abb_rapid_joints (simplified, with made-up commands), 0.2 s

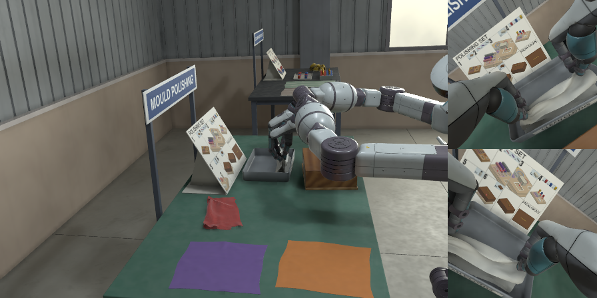R joints 126 67 -83 97 71 -65 33, 830 -434 86, 0 0 -100, 100 -1 0, 0, tips 19 44 154, 26 61 154, 6 58 153. L joints 125 2 -81 83 52 -91 76, 801 -253 92, 0 0 -100, -100 1 0, 0, tips 20 -48 154, 30 -64 155, 6 -62 154. Torso joints 291. Base. Camera 627 1549 733, 22 -92 -31, -98 -21 -6
T_ROB_R: MoveAbsJ [126.0,67.2,-83.1,96.8,71.5,-65.4,33.2], v10, fine, tool0;
T_ROB_R: g_MoveTo 0.0;
T_ROB_R: Set_thumb [19.0,44.1,154.4];
T_ROB_R: Set_index [25.8,61.3,154.2];
T_ROB_R: Set_middle [6.2,57.5,153.2];
T_ROB_L: MoveAbsJ [124.9,2.1,-80.8,82.7,51.6,-90.9,76.4], v10, fine, tool0;
T_ROB_L: g_MoveTo 0.0;
T_ROB_L: Set_thumb [20.3,-48.3,154.4];
T_ROB_L: Set_index [30.0,-63.6,155.2];
T_ROB_L: Set_middle [6.3,-62.1,154.2];
Set_torso [290.5];
Set_base [0.0,0.0,0.0];

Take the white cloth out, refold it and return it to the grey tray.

T_ROB_R: MoveAbsJ [125.7,66.9,-83.2,96.3,71.3,-65.1,33.1], v20, fine, tool0;
T_ROB_R: Set_thumb [24.1,72.9,144.0];
T_ROB_R: Set_index [29.0,44.2,147.4];
T_ROB_R: Set_middle [6.7,52.7,150.6];
T_ROB_L: MoveAbsJ [124.9,2.4,-81.4,83.6,51.8,-90.9,77.3], v30, fine, tool0;
T_ROB_L: Set_thumb [23.8,-77.9,142.7];
T_ROB_L: Set_index [28.3,-44.6,147.2];
T_ROB_L: Set_middle [6.0,-54.8,150.0];
Set_base [0.0,-0.1,0.0];
